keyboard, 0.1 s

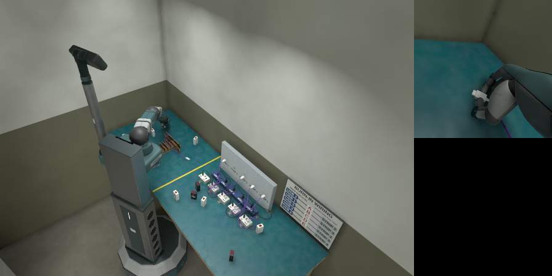R -361 1621 2058, -24 97 10, 39 0 92, 6, tips 18 28 106, 20 55 108, 6 44 70. Base. Camera 1617, 1 65 76, 100 -1 0

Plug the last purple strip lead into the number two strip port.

> x6 middle 0 0 -2
